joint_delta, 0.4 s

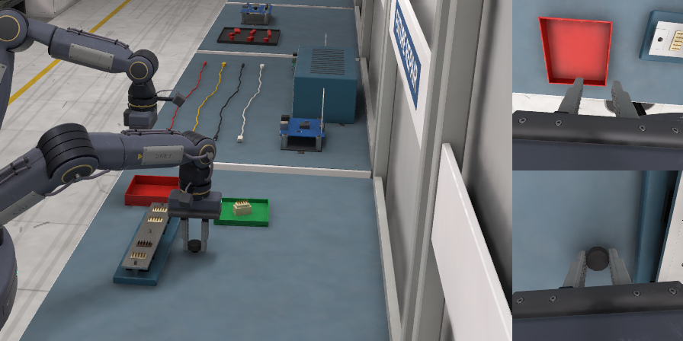R joints -8 55 24 62 -39 78 -42, 581 -50 24, 0 0 -100, -98 20 0, 29. L joints -9 20 -2 86 -20 77 0, 477 229 128, 0 0 -100, -21 -98 0, 40. Torso joints 417. Camera 470 -1727 886, 13 92 -38, 99 -13 3

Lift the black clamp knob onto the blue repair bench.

R502506499504497491510519 L500501500500500499500500
